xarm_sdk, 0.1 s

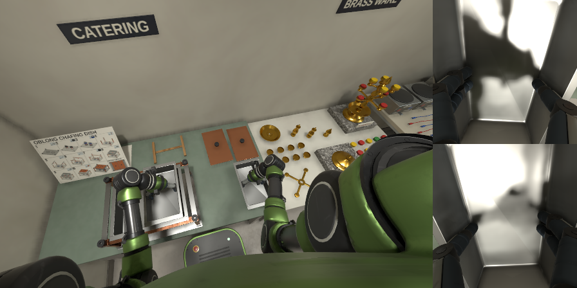R 368 -302 68, 0 0 -100, -2 -100 0, 95, tips 0 -53 147, 12 59 147, -12 59 147. L 392 165 214, 0 -1 -100, 0 -100 1, 96, tips 0 54 148, 12 -59 147, -12 -59 147. Base. Camera 100 -18 1026, 51 -13 -85, -25 -97 0
right.set_servo_cartesian([368.5, -301.6, 67.6, 179.8, 0.1, -1.0])
right.set_gripper_position(643)
right.move_thumb(0.0, -53.3, 147.4)
right.move_index(11.5, 59.2, 147.0)
right.move_middle(-11.5, 59.0, 146.9)
left.set_servo_cartesian([391.7, 165.3, 214.0, 179.3, 0.0, 0.0])
left.set_gripper_position(646)
left.move_thumb(0.0, 53.7, 147.5)
left.move_index(11.5, -59.2, 147.1)
left.move_middle(-11.5, -59.3, 147.0)
base.move(0.0, 0.0, 0.0)

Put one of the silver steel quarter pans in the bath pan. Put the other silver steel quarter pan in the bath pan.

right.set_servo_cartesian([368.4, -301.7, 68.8, 179.8, 0.1, -1.0])
right.set_gripper_position(850)
right.move_thumb(0.0, -91.5, 132.7)
right.move_index(11.5, 93.4, 131.4)
right.move_middle(-11.5, 93.4, 131.3)
left.set_servo_cartesian([391.8, 165.3, 199.2, 179.0, 0.0, 0.0])
left.set_gripper_position(850)
left.move_thumb(0.0, 91.7, 132.8)
left.move_index(11.5, -92.7, 132.2)
left.move_middle(-11.5, -92.0, 132.3)
